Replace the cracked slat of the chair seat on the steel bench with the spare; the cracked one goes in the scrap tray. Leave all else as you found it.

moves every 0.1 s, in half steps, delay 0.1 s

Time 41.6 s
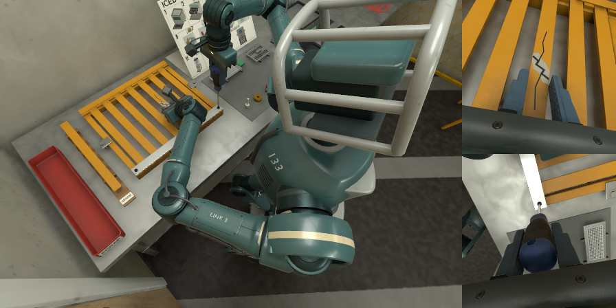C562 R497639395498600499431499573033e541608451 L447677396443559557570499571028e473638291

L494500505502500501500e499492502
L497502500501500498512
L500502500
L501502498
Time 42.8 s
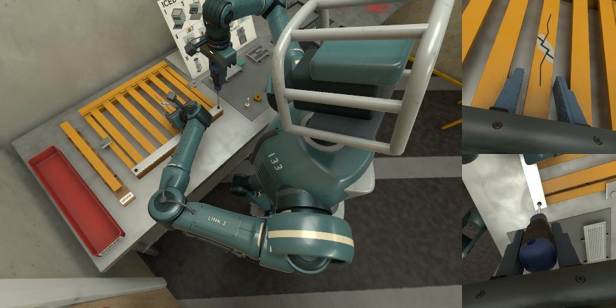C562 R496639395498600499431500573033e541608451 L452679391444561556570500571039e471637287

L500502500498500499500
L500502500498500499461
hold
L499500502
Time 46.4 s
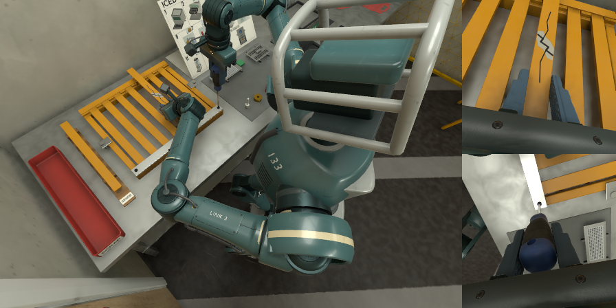C562 R496639395498600499431500573033e541608452 L446673398442557558570499571027e472636291

L469452471
L450466447498500499500
L436478426
L430488411498500499500
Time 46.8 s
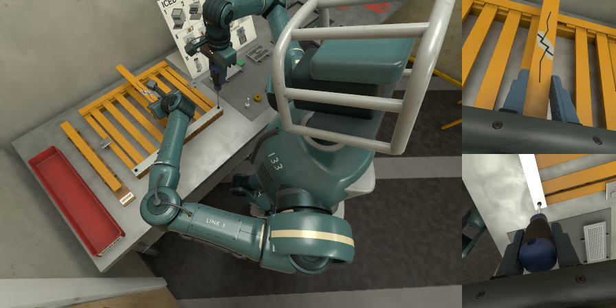C562 R496639395498600499431500573033e541608452 L437664389442558557570500571027e469630284

L433490403
L439494398498500499500e491486403
L447500394e498488403
L453502391498500499500e504490405
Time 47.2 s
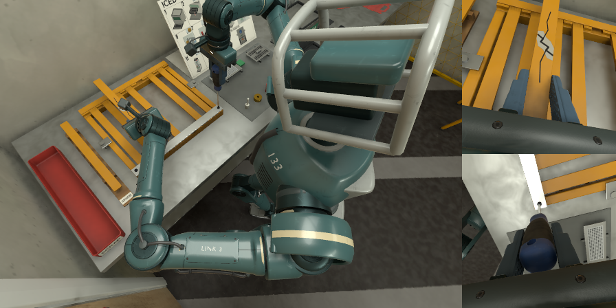C562 R496639395498600499431500573033e541608452 L424662367443559557571500571027e466627264

L455504390
L455504390500500497500
L457502392
L457504392498498499500e527490418
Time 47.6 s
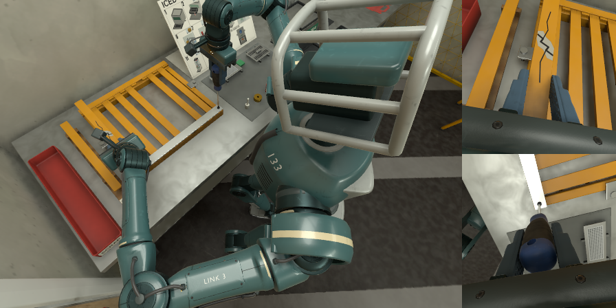C562 R496639395498600499431500573033e541609451 L414662342444560557571499571027e469626243

L457504389e529484426
L455502390498500499500
L455504390
L457504394498500499500
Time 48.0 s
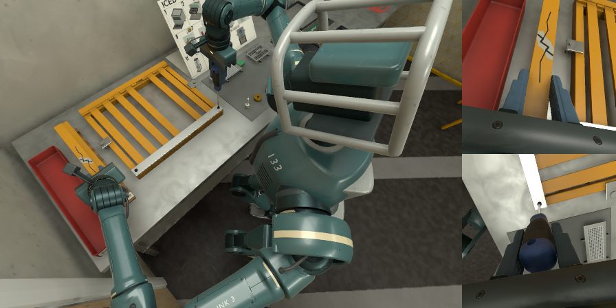C562 R496639395498600499431500573033e541609451 L405663318444561556570499571027e475624226

L460504401
L468502423
L478502446
L488500473
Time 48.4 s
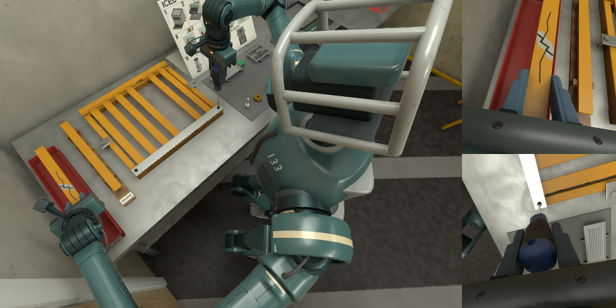C562 R496639395498600499431500573033e541609451 L397664298444561556570499571027e482625216

hold
hold
hold
hold
L499516502493500492500
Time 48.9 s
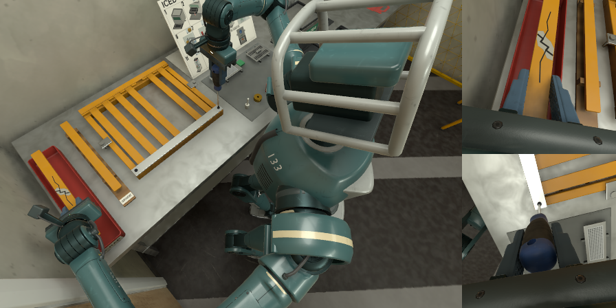C562 R496639395498600499431500573033e541609451 L396664296444561555570500571027e482626215

L499532502487500487500e484490521
L499540502485500486500
L499542502485498486500
L499540502488498489500
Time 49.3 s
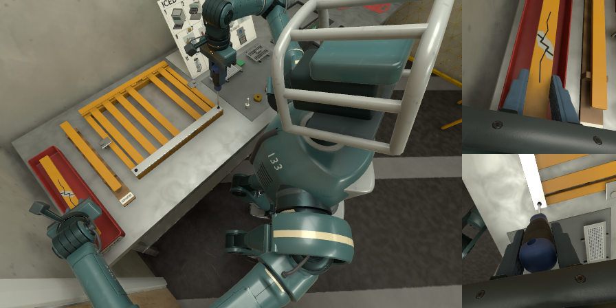C562 R496639395498600499431500573033e541608452 L396669296449570550570500571027e480624219

L499530502495500494500
L500528500497500498500
L501530498495500496500
L500530500
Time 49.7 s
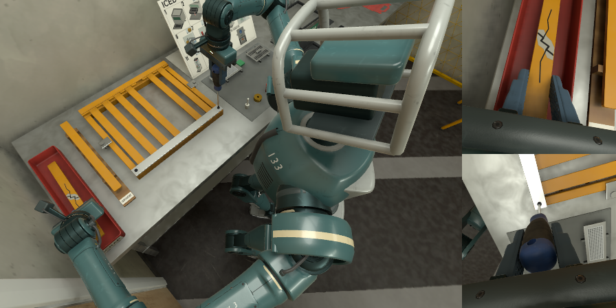C562 R496639395498600499431500573033e541608451 L396677296452574546570500572028e478626222

L502528501496500495512
L502518501
L499504502
hold
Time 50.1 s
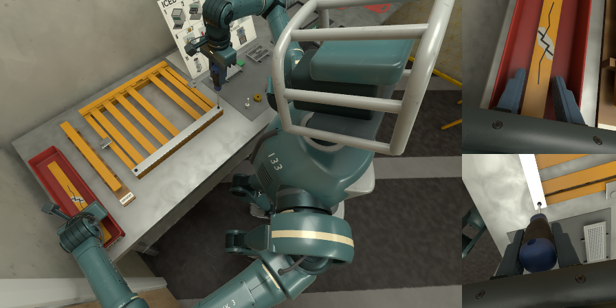C562 R496639395498600499431500573033e541608452 L396682296454576545570500572039e477628223

hold
hold
L501476498
L505448496
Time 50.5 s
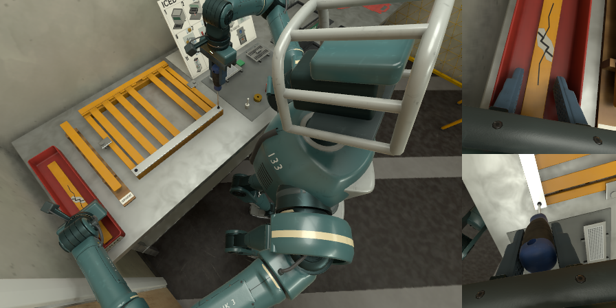C562 R496639395498600499431500573033e541608452 L396682296454577545570500572040e477628223

L510432503502500501500
L517432513503500502500
L531450539
L541472564500500503500
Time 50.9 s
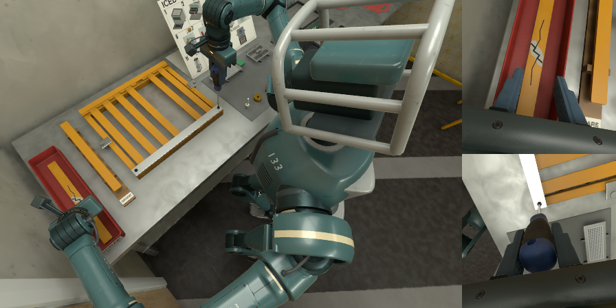C562 R496639395498600499431500573033e541608451 L398669297453576546570499572040e478623221

L549486580500500503500e487478523
L549492580503500502500
L542494567
L531496549502502501500
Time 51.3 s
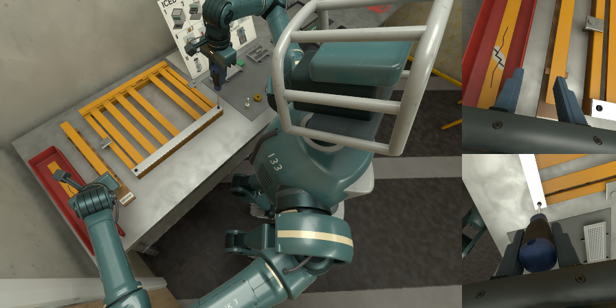C562 R496639395498600499431500573033e541609451 L408664313452574547570500572040e476618225

L516498525
hold
L499502502
hold
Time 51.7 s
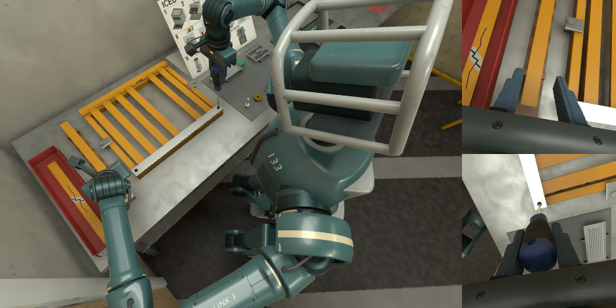C562 R496639395498600499431500573033e541609451 L413663320452573548570500571040e475618227

hold
hold
L487518510
L473534522
L464546530
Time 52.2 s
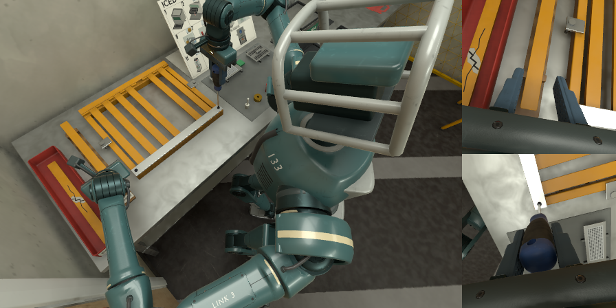C562 R496639395498600499431500573033e541609451 L411666321452573548570500571040e474619229

L462548534
L471544525
L482536517
L490530510
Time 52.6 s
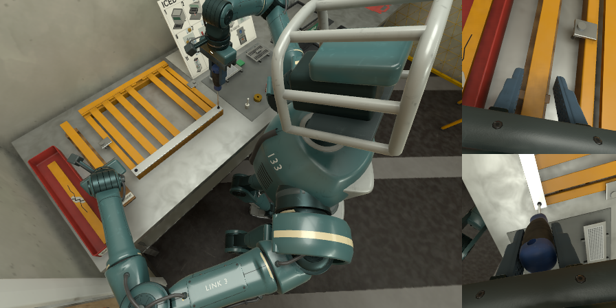C562 R496639395498600499431500573033e541609451 L404676327452574548570500571040e470624238

L492526507
L495516504
L499506502
hold
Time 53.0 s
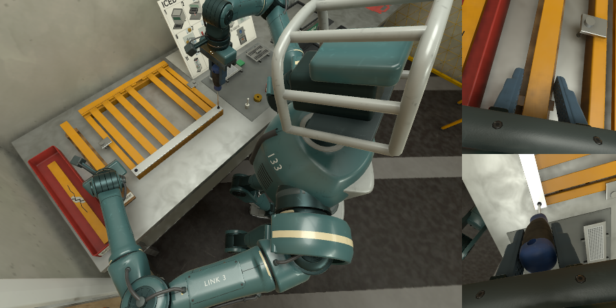C562 R496639395498600499431500573033e541609451 L402680328452574548570500571040e469627240

L500500500500498500460
hold
hold
hold
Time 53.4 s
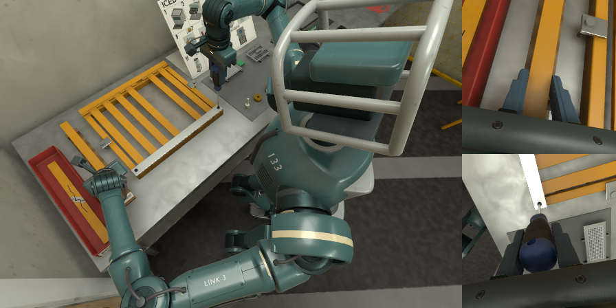C562 R496639395498600499431500573033e541609451 L403680328451573547570500572028e469627240

hold
hold
L499478502502500501500e501482496
L500456503
L510448513502500504500
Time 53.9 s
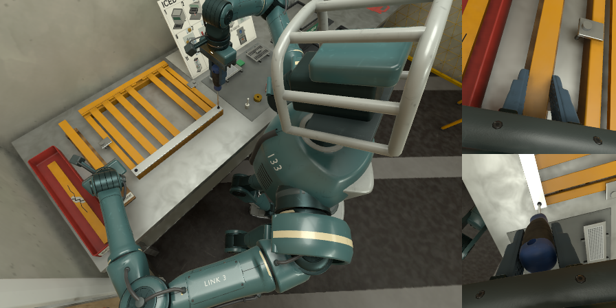C562 R496639395498600499431500573033e541609451 L402677328451573548570500572027e469626240

L523456530504500505500
L542472554504500505500
L557486576505502504500
L566490588506502505500
